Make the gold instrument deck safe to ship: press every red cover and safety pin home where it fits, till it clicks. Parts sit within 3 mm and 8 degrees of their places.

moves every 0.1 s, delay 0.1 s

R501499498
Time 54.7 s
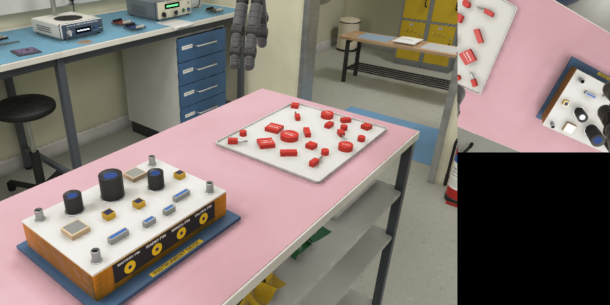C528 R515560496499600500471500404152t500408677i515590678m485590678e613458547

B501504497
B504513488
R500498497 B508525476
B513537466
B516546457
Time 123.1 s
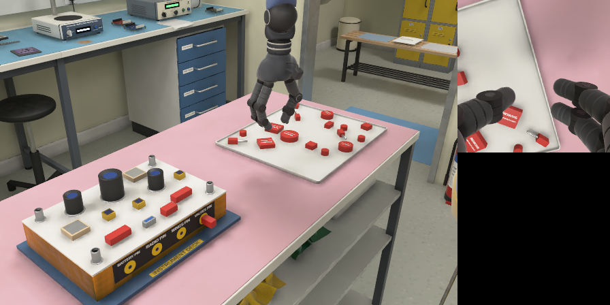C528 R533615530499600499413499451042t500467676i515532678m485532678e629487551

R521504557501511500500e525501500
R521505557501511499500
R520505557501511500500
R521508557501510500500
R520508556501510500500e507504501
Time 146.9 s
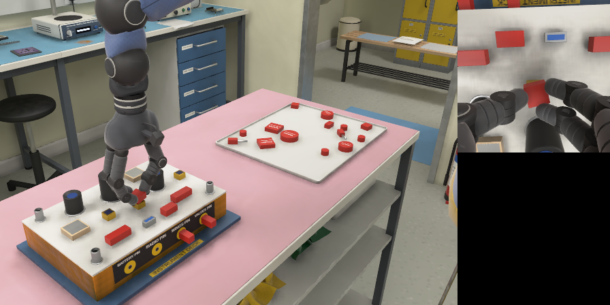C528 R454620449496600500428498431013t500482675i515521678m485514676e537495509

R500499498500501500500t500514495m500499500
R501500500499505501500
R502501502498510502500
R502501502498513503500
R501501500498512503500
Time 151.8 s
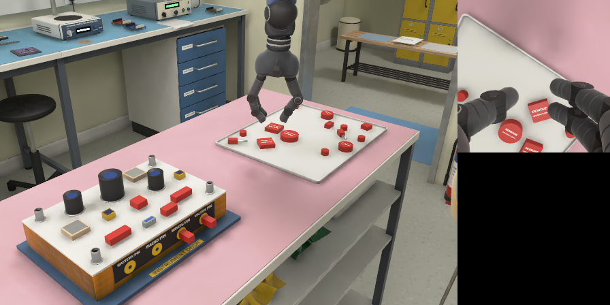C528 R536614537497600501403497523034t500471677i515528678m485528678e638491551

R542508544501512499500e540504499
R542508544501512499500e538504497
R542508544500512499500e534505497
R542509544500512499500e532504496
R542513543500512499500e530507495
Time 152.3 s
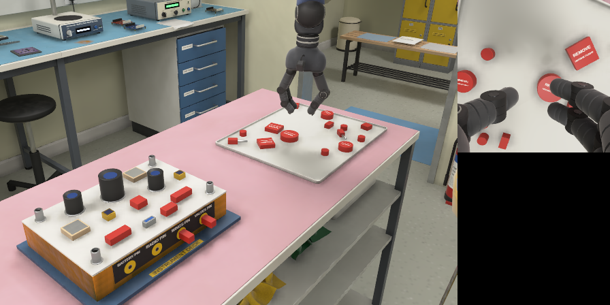C528 R559620562499600500410499544034t500471677i515528678m485528678e659492549

R542512544500512499500e526505495
R540514542501511499500e520506496
R538516539501511499500e516506496
R531517532500509500500
R524518525501507500500
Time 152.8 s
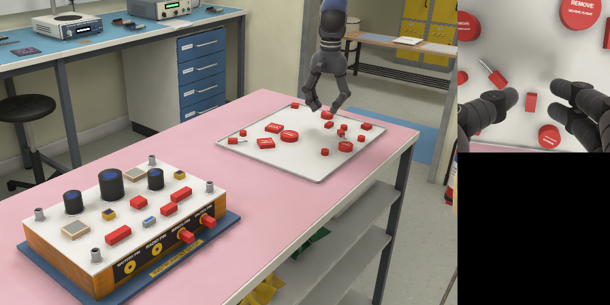C528 R580629584500600499421501561034t500471677i515528678m485528678e670495547

R514518513
R506513504501501500500
R501506500
hold
hold
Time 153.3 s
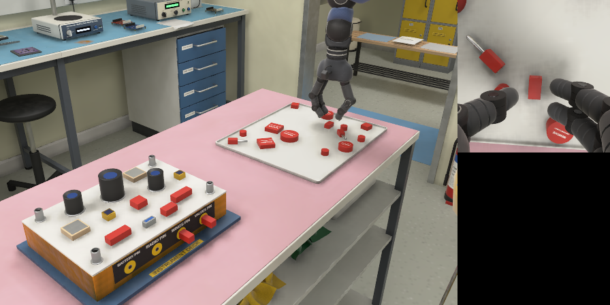C528 R583635589500600500423500564034t500471677i515528678m485528678e670498547

R500498498
R500499499t500505500i500496500m500496500
R499502500500501500500t500504499i500497500m500498500
R499504500t500511497i500491498m500492498
R499505499t500503499i500498499m500499499
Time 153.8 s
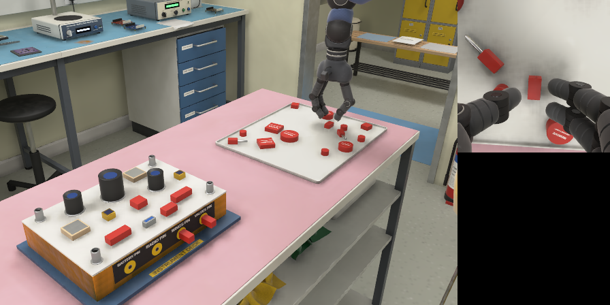C528 R583637589500600500423500564026t500476676i515524678m485525678e669498547

R499506499t500508497i500494498m500494498
R499510499t500496501i500502501m500501501
R500513499
R500510498t500495502
R500503498
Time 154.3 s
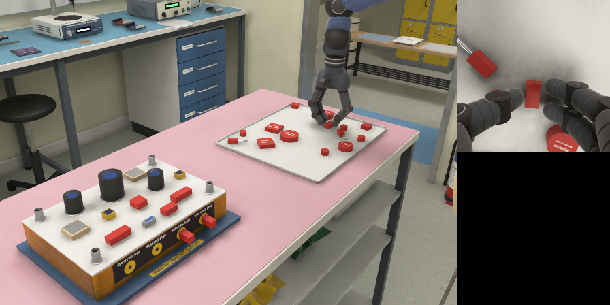C528 R583643589500600500423500564024t500476676i515523678m485523678e667501547

R500499499
hold
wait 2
R500499498t500504500i500495500m500496500
R500500498
Rt500504500m500496500
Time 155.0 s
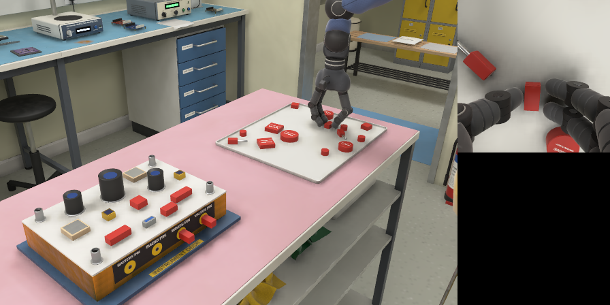C528 R583643589500600500423500564020t500478676i515521678m485521678e667501547

Rt500504500i500495500m500496500
Rt500504500i500495500m500496500
Rt500504500i500494499m500496500
Rt500501500i500498499m500499500
Rt500509497i500492497m500494498
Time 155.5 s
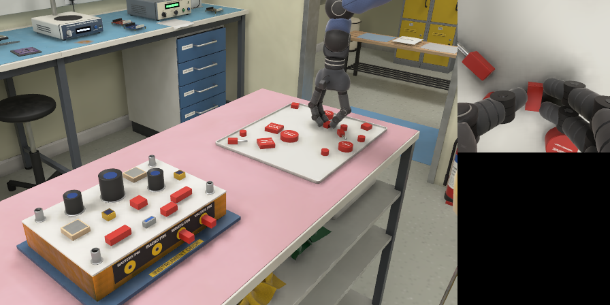C528 R582643589499600500424500564015t500481677i515520679m485518678e667501547

Rt500517492i500485494m500487494
Rt500523488i500481492m500482492
Rt500522489i500482493
Ri500481493m500482493
R501498498
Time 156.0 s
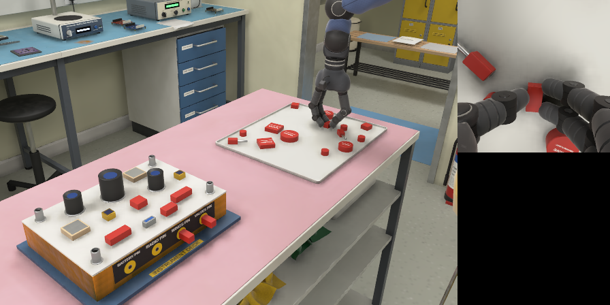C528 R583643589500600500423500564011t500483676i515518678m485517677e667501547

R500491498e497496501
R498483496500498500500
R490477486500492500500
R482476474500486500500
R472476462500480499500
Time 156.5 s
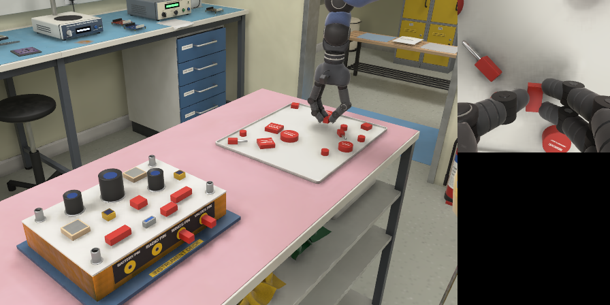C528 R580637585499600500419500558011t500483676i515518678m485517678e668498547

R466478455500475499500e481491504
R461481450500472500500e476492505
R461483449500470500500e473493505
R462485448499470500500e469496505
R461485448499471500500e467497504
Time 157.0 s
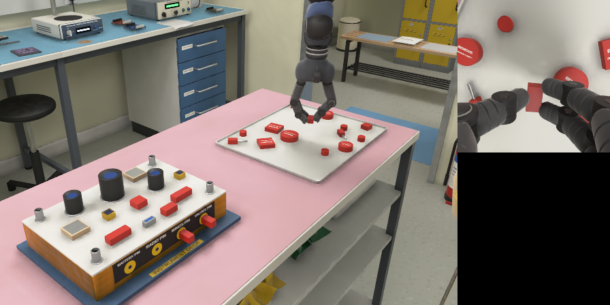C528 R559626558500600501400500507011t500483676i515518678m485517678e656493550

R462487448499471500500e462497504
R461487448499470500500e458496503
R462489448499470500500e456496502
R460488448499471500500
R461490447500471500500
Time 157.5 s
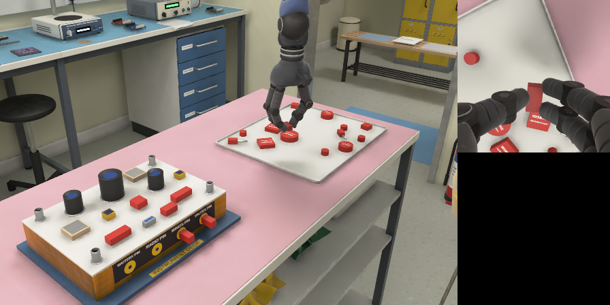C528 R538620531500600500412500453011t500483676i515518678m485517678e633490551

R461490447500470500500e450497497
R462491448499470500500e450495495
R461491447499470500500e447495492
R461492448499471500500e446496489
R461493448499471500500e445497486
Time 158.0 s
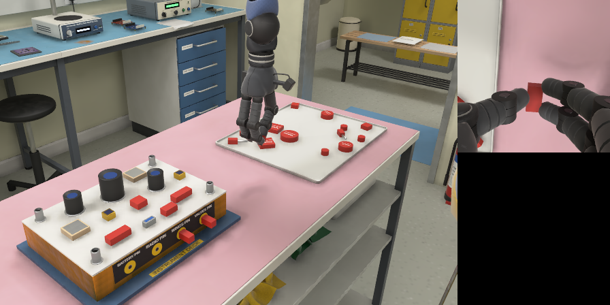C528 R516616503500600500450500413011t500483676i515518678m485517678e604487547

R461494447500470501500e445497483
R460493448500470501500e445498480
R461493448499471500500e445496477
R462495448499471500500
R462496447500470501500
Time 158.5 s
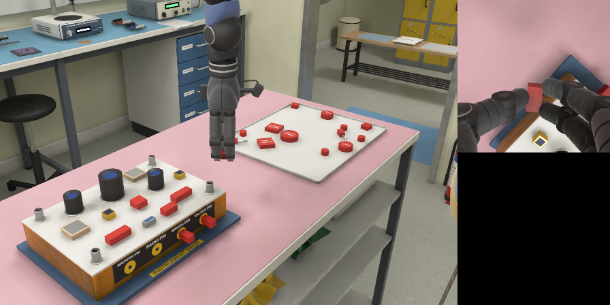C528 R495613475500600500505500400011t500483676i515518678m485517678e572484535

R461497447500470501500e448499469
R460498447499470500500e448497466
R460499448499471500500e450497463
R462502448500471501500e452500460
R465505451500472501500e457503461
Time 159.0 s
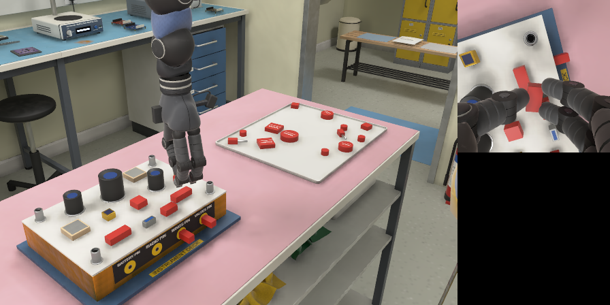C528 R473614447501600500557499418011t500483676i515518678m485517678e544483515

R469507457500476501500e464504465
R476511467500482501500e473508472
R486513479500489501500e483509482
R495513491500495501500
R499508497t500521490m500481492
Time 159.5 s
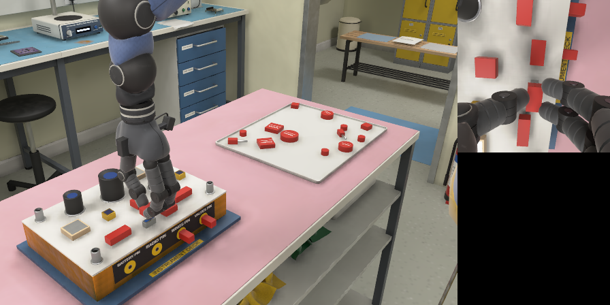C528 R462620433500600500579499438011t500483676i515518678m485517678e530486501

R500502499
hold
hold
hold
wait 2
R501499499
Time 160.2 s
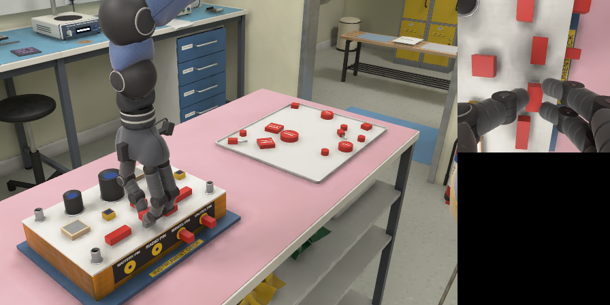C528 R462621433500600500579500438011t500483676i515518678m485517678e530486501

hold
hold
hold
R500501499499500499500
R500503499498500498500
R500504499
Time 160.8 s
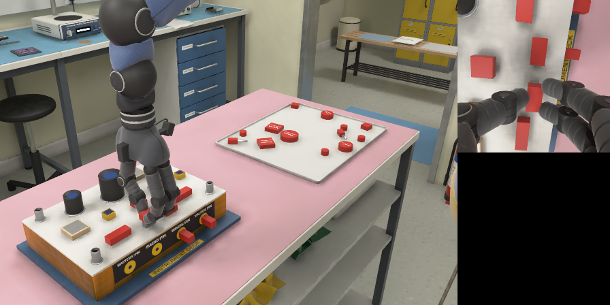C528 R462622433501600498579498438011t500483676i515518678m485517678e530487501

R501504499
R501504499
R500505499
R500506498
R500506498
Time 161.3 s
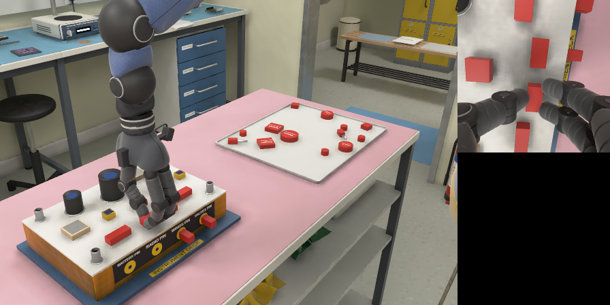C528 R462625433502600498579497438011t500483676i515518678m485517677e530490501

R500505499
R501506499
hold
hold
R500501499
R501497499
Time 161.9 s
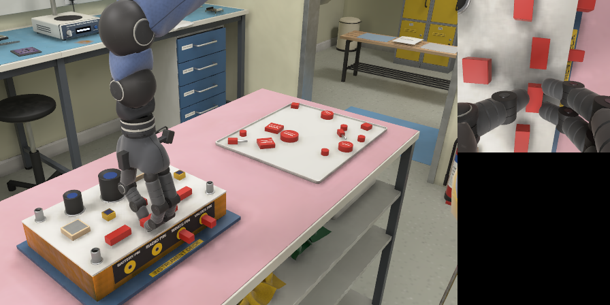C528 R462625433501600498579497438011t500483675i515518678m485517677e530490501

R501496499
hold
hold
R500498498t500511496i500491497m500490497
Rt500501500i500499500m500499500
R500499499t500499500i500501500m500501500
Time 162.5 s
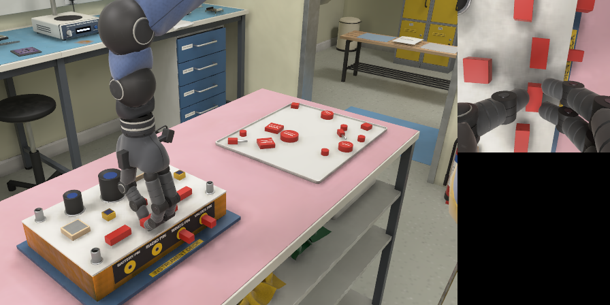C528 R462625433502600498579497438012t500483676i515518678m485517678e530490501

R500500499t500498500i500503500m500503500
Rt500497499i500504499m500503499
R501498499t500492500i500508500m500508500
R501491499t500487500i500511500m500512500
R502483501
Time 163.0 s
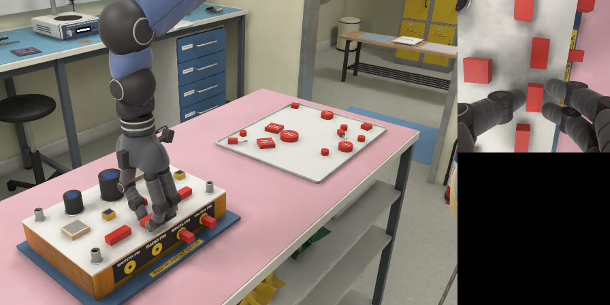C528 R462625433502600498579497438025t500476676i515525678m485523678e530489501

R510480510500498500500i500505500m500506500
R521481520500496500500e519484520
R531484531500495500500e530483531
R537488539500494500500e536485534
R540492543500493500500e542488537
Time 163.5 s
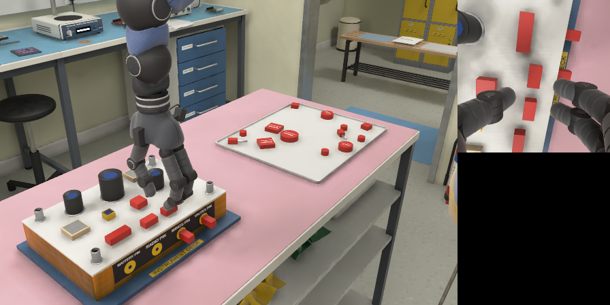C528 R472616444501600498582498443041t500467676i515532678m485531678e543480514

R541494544500492499500e544490536
R542495544500492499500e545491533
R542497543500493499500e548492532
R542498544500493500500e550493530
R543499545501493500500e551494528
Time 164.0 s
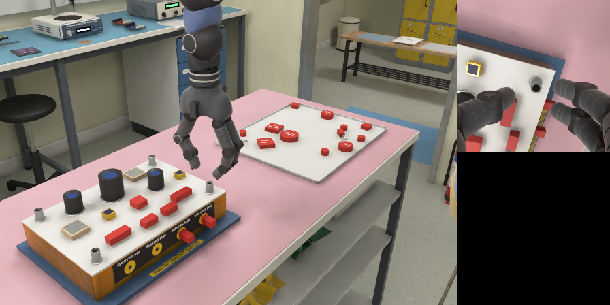C528 R495614468501600498589499455042t500467676i515532678m485531678e569475532

R542499545501493499500e550495525
R542501544500492499500e552497523
R542501544500492500500e553497520
R542501544501493500500e554498518
R542501545501493500500e556498516
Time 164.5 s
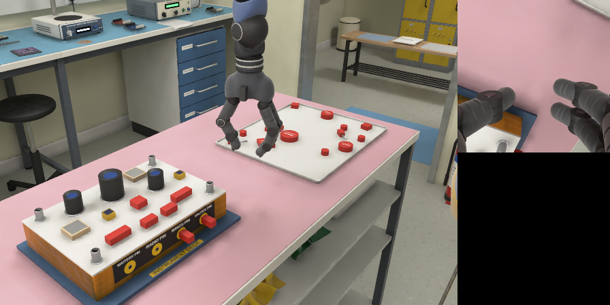C528 R515614491500600498594499467042t500467676i515532678m485531678e592472542

R542502544500492500500e555500513
R542503545500493499500e554501511
R542504544501493499500e554503509
R542504544501493500500e553504506
R541504543501493500500e553503504
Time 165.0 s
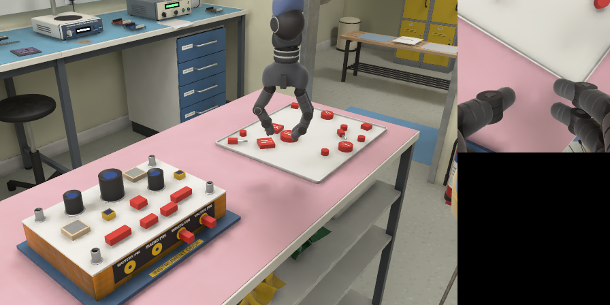C528 R541617518501600499598499482042t500467676i515532678m485531678e628472550

R540505543501493500500e550504502
R540506542500493500500e553513501
R540506542500493500500e558528499
R541509543501493500500e560540496
R543510544501493500500e553531494
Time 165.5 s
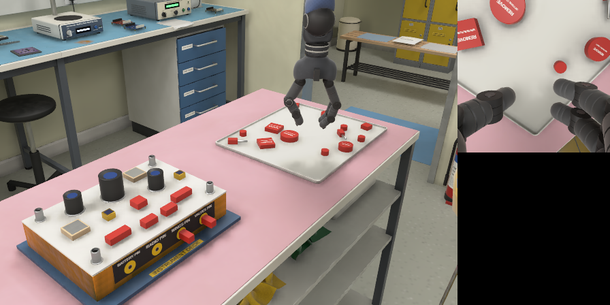C528 R563621542500600499600500495042t500467676i515532678m485531678e659482549

R542509544501493500500
R539511542501493500500
R537516539501493500500
R531516533501494501500e523513495
R524517525501496500500
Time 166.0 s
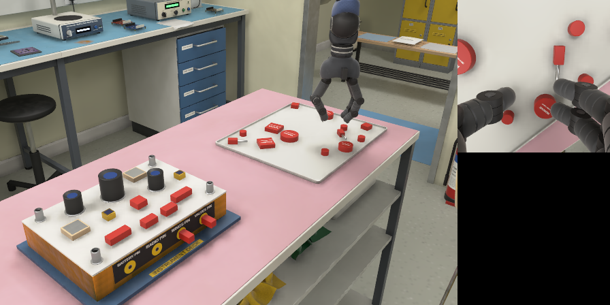C528 R584628565500600499600500509042t500467676i515532678m485531678e676488546

R516516515501498500500
R506513506501499500500
R501508499
hold
hold
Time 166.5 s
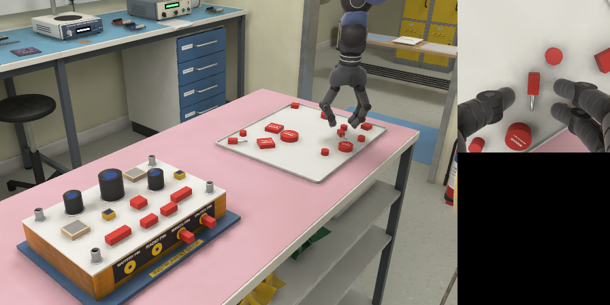C528 R589636571500600499599500512042t500467676i515532678m485531678e677491545

hold
R501502501t500502500i500496500m500497500
R500505503501500500500t500504500i500495500m500495500
R500507502i500495500
R500507500t500504501i500495500m500495500
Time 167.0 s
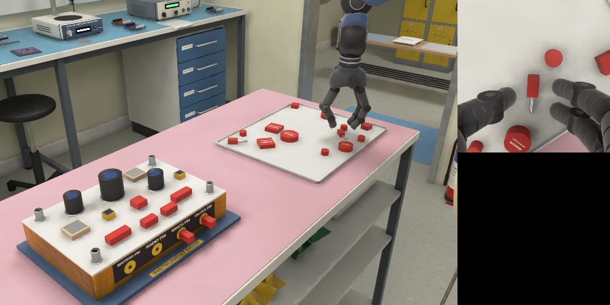C528 R589637572500600500599500512037t500469676i515529678m485529678e677491546

R500510499t500504501i500495500m500495500e498512500
R500512499t500504500i500495500m500495500e498515500
R501511499t500505500i500495500m500495500e498512500
R500505500t500506500i500495500m500495500
Ri500495500m500495500
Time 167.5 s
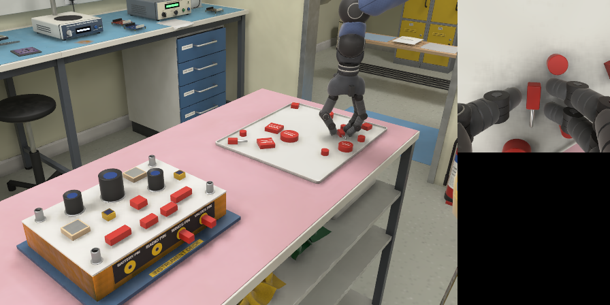C528 R589643573500600500599500512024t500475677i515522678m485522678e675496546

R501501498t500505500i500495500m500495500
Rt500506500i500495500m500495500
Rt500506500i500495500m500495500
Rt500506499i500495500m500495500
Rt500503499i500499500m500499500
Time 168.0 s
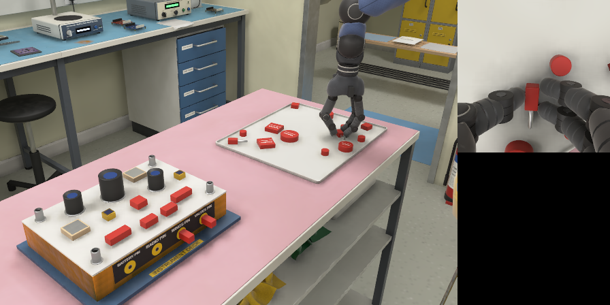C528 R588643573499600500599501512014t500479678i515515679m485515678e676496546

Rt500512495i500493497m500494497
Rt500521491i500487494m500487494
Rt500527487i500482491m500483492
Rt500526488i500483492
R502499499t500525489
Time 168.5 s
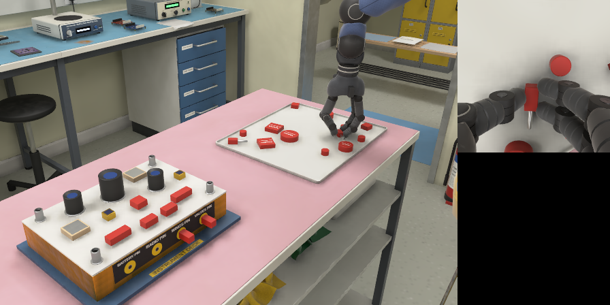C528 R589643573499600500599501512010t500481676i515513678m485513677e676496546

R502493499
R501484498t500524489
R498471496500501500500
R495462492500503500500
R490455484500506499500
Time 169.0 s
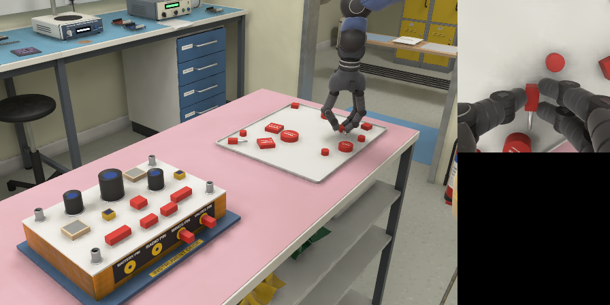C528 R589637573499600500599501511010t500481676i515514678m485514677e679495545

R484450476500510499500e500486501
R477451469500513499500
R473457463499515499500
R469463458499518499500
R468467455499519499500
